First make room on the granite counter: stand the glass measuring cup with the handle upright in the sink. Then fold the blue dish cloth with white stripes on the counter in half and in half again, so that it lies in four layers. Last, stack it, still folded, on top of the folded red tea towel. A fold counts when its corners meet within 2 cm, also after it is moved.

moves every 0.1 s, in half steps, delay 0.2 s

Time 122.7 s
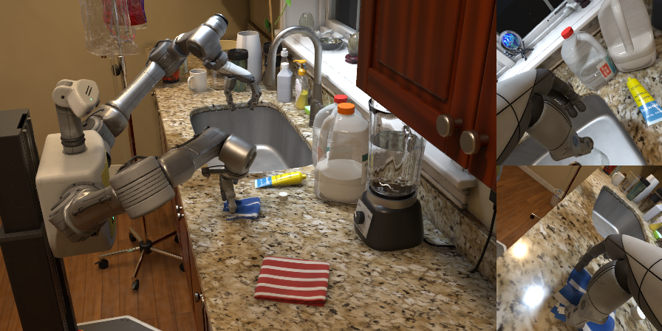C526 R483694588500600500477500597087t514520634i525592635m505654621r484646615e446628493 L492649659502600500401502483040t514477634i525421635m506421635r489421631e425626726

R508494509494472498500
R505494507496478499500
R500496503498488499500
R499498502
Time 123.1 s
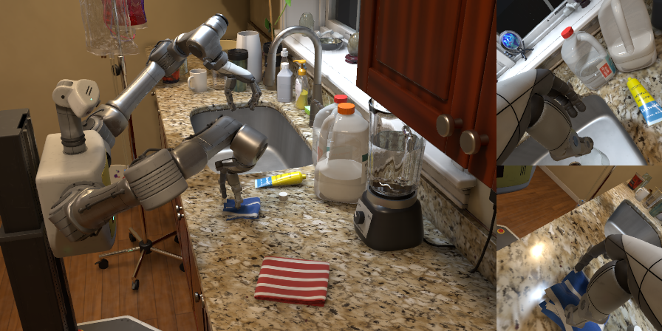C526 R485692589502600496456504590087t514520634i525592635m505654621r484646615e451628499 L492649659502600500401502483040t514477634i525421635m506421635r489421631e425626726

hold
hold
Rt498488500
Rt501505500
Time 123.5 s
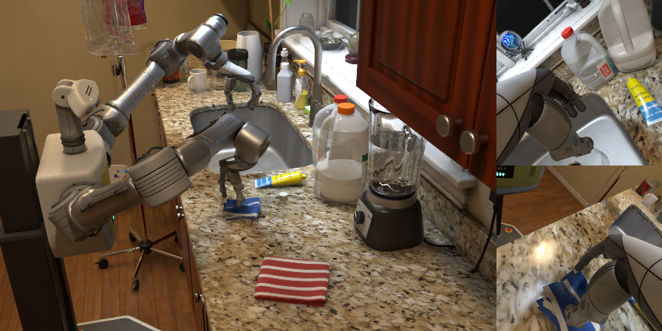C526 R485692590503600496453505588087t514520634i525592635m505654621r484646615e451628500 L492649659502600500401502483040t514477634i525421635m506421635r489421631e425626726

Rt504526498
Rt505530498
Rt504523497
Rt502510498
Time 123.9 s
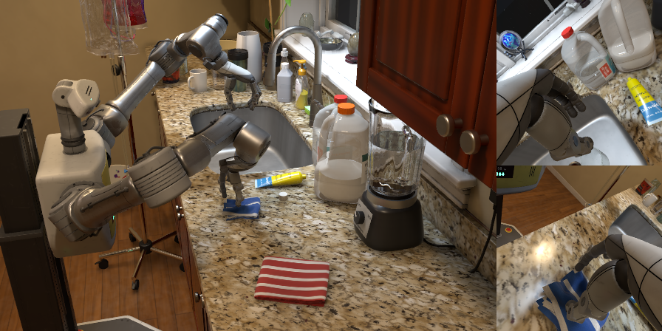C526 R485692590503600496453505588069t517538633i525592635m505654621r484646615e451628500 L492649659502600500401502483040t514477634i525421635m506421635r489421631e425626726

hold
Rt500501500
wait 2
R497516500503500503500
R497532500507500504500
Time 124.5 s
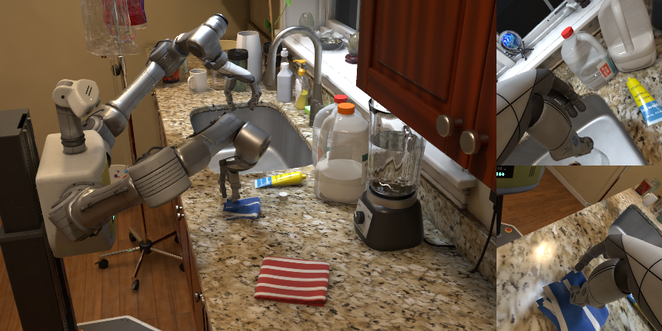C526 R485692590503600496453505588059t518548631i525592635m505654621r484646615e451628500 L492649659502600500401502483040t514477634i525421635m506421635r489421631e425626726

R498532499507500504500
R498522499
R497510500
hold
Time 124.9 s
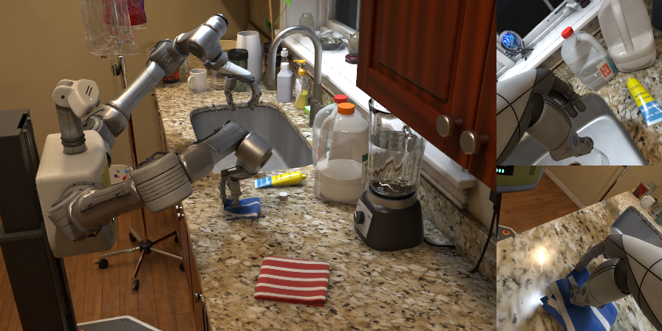C526 R485699590500600500453500588059t518548631i525592635m505654621r484646615e453630499 L492649659502600500401502483040t514477634i525421635m506421635r489421631e425626726

R497498500
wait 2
Rt498486502
hold
Rt498486501
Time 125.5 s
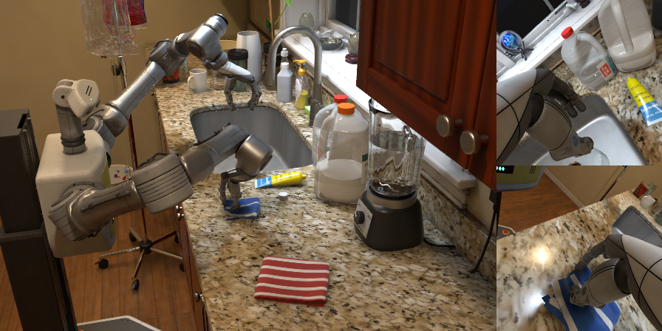C526 R485699590500600500453500588062t518545632i525592635m505654621r484646615e453631499 L492649659502600500401502483040t514477634i525421635m506421635r489421631e425626726

Rt498487500
hold
Rt499495500
Rt500500499
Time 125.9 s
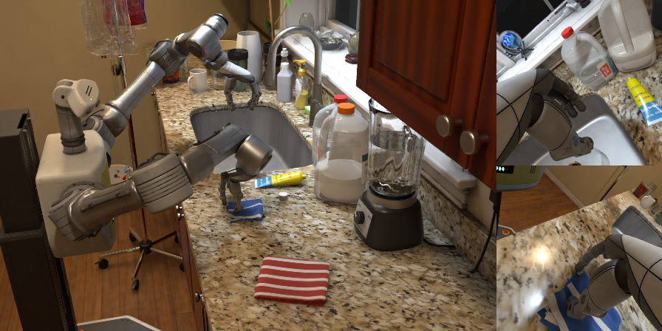C526 R485699590500600500453500588079t515528633i525592635m505654621r484646615e453630499 L492649659502600500401502483040t514477634i525421635m506421635r489421631e425626726

Rt500501500
hold
Rt500499501
Rt500498501
hold
R497496500t500498501
R498482499
R502468494e500502497
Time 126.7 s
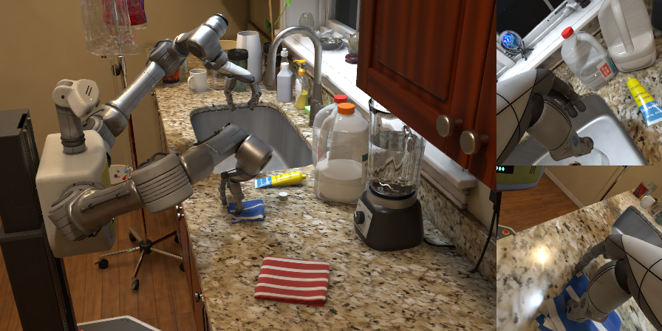C526 R485699590500600500453500588081t515526634i525592635m505654621r484646615e453630499 L492649659502600500401502483040t514477634i525421635m506421635r489421631e425626726

R510470480t500499500e497504492
R518482468e494500492
R513490477e495498496
R502496491
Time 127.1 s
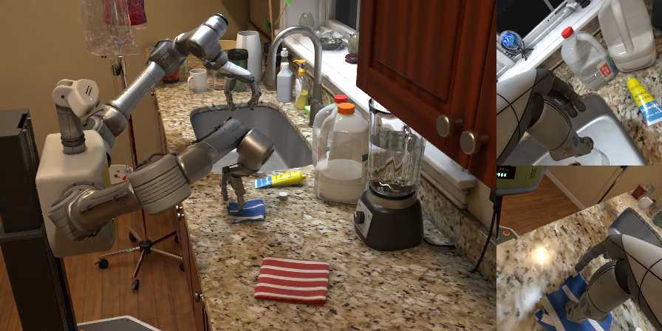C526 R488693586500600500453500588082t514525634i525592635m505654621r484646615e451630497 L492649659502600500401502483040t514477634i525421635m506421635r489421631e425626726

Rt500501500
hold
hold
hold
Rt499492500
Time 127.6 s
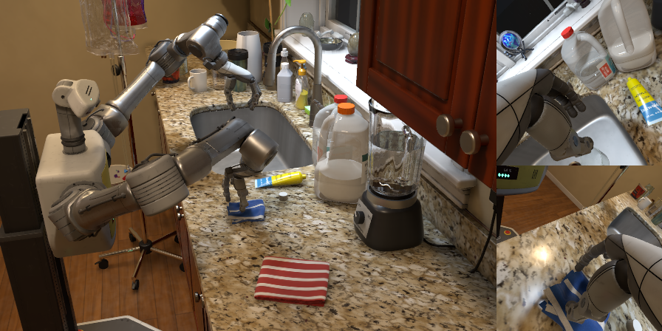C526 R488693584500600500453500588081t514525634i525592635m505654621r484646615e451630496 L492649659502600500401502483040t514477634i525421635m506421635r489421631e425626726

Rt502511499
Rt504521498
hold
Rt502510499
hold
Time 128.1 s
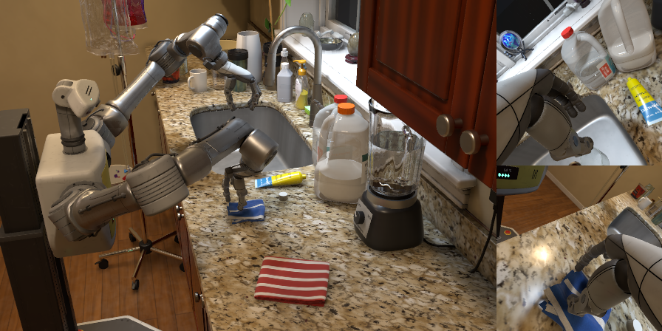C526 R488693584500600500453500588066t517541632i525592635m505654621r484646615e451630496 L492649659502600500401502483040t514477634i525421635m506421635r489421631e425626726

hold
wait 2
R497514503497500497500
R495528506493500496500
R493526505494500498500
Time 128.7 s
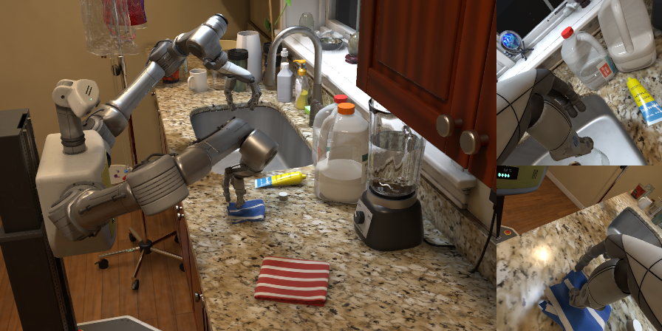C526 R488693584500600500453500588063t518544632i525592635m505654621r484646615e451630497 L492649659502600500401502483040t514477634i525421635m506421635r489421631e425626726

R496518502
R497510500
hold
hold
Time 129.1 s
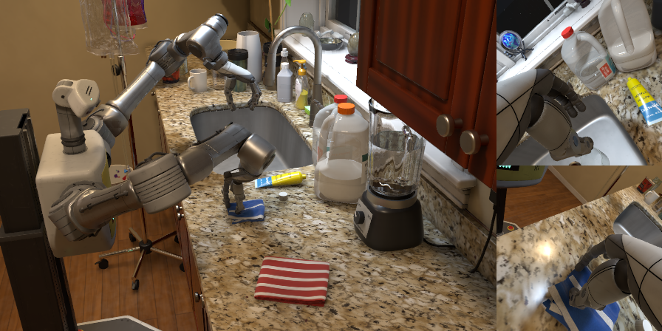C526 R488699585502600496453504588063t518544632i525592635m505654621r484646615e452630498 L492649659502600500401502483040t514477634i525421635m506421635r489421631e425626726

hold
R498502499503500500500
R498502499506500502500
R498502499
hold
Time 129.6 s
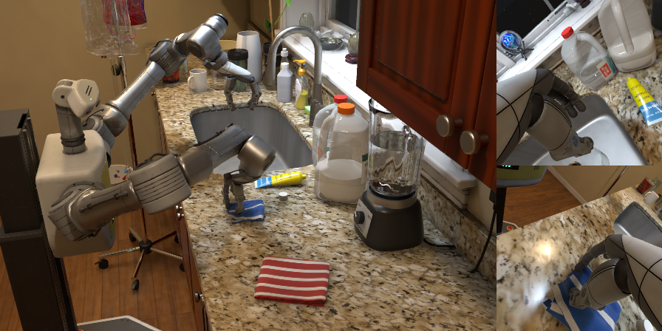C526 R488699585501600498453502588063t518544632i525592635m505654621r484646615e452631497 L492649659502600500401502483040t514477634i525421635m506421635r489421631e425626726

hold
Rt500499500
Rt498486501
hold
Rt498486501
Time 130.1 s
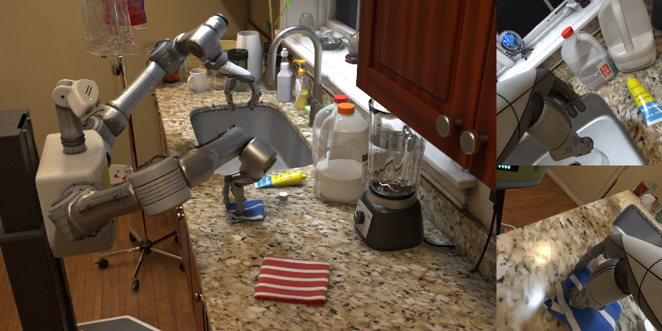C526 R488699585500600499453501588063t518543632i525592635m505654621r484646615e452631497 L492649659502600500401502483040t514477634i525421635m506421635r489421631e425626726

Rt499492500
hold
Rt500497500
hold
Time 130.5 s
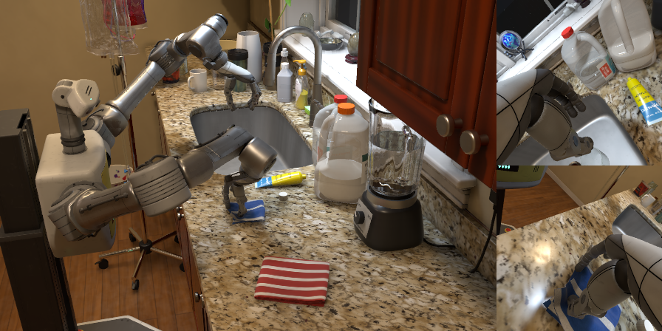C526 R488699585500600499453501588075t516531632i525592635m505654621r484646615e452631497 L492649659502600500401502483040t514477634i525421635m506421635r489421631e425626726

hold
Rt498490501
Rt499494501
Rt499495501
Rt499497501
